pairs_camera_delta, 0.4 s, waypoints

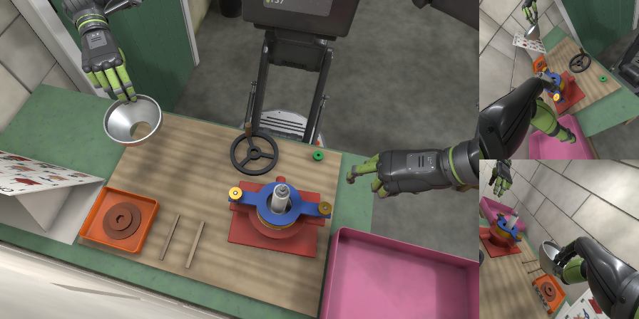R -240 -137 653, 22 81 55, 31 47 -82, 0, tips 15 40 124, 23 55 125, 5 54 125, -10 43 56, -22 42 51. L 281 45 590, 4 46 89, 96 22 -16, 96, tips 15 12 123, 23 -102 125, 7 -107 125, -10 -40 66, -21 -39 60. Base. Camera 787, -3 -46 -89

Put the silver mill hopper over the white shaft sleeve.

R: position x=+82 y=+19 z=-49 rotation rx=-0.3 ry=-0.9 rz=-2.0 thumb thumb_x=+1 thumb_y=+17 thumb_z=-6 index index_x=-2 index_y=-8 index_z=-3 middle middle_x=+0 middle_y=-11 middle_z=-6 ring ring_x=+0 ring_y=+0 ring_z=+0 little little_x=+0 little_y=+0 little_z=+0 | L: position x=+0 y=+0 z=+0 rotation rx=+0.1 ry=+0.1 rz=+0.2 thumb thumb_x=+0 thumb_y=+0 thumb_z=+0 index index_x=+0 index_y=-3 index_z=-1 middle middle_x=+0 middle_y=+0 middle_z=-1 ring ring_x=+0 ring_y=+0 ring_z=+0 little little_x=+1 little_y=+0 little_z=-1 | base forward=+0 left=+0 turn_left=+0.1
